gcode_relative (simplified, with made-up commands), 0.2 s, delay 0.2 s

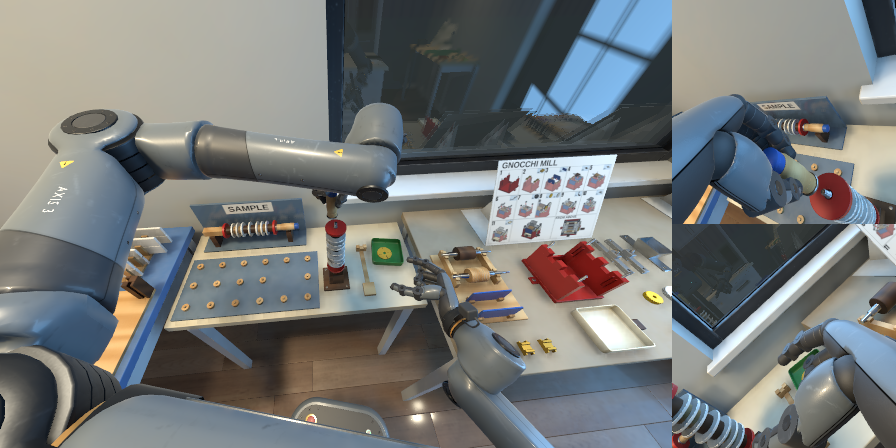R 433 -116 228, 43 84 -33, 86 -49 -13, 50, tips 16 1 123, 28 91 125, 6 44 74, -13 40 66. L 527 78 367, 1 1 -100, -54 -84 -1, 18, tips 16 -29 123, 25 -64 124, 6 -64 124, -13 -42 57. Head 8 47. Camera 129 10 714, 67 10 -73, 15 -99 0

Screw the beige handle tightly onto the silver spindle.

T1 G91 G1 X0.0 Y0.1 Z0.0 A0.0 B0.0 C0.0 S50.0
T2 G91 G1 X0.0 Y0.1 Z0.0 A0.0 B0.0 C0.0 S3.9
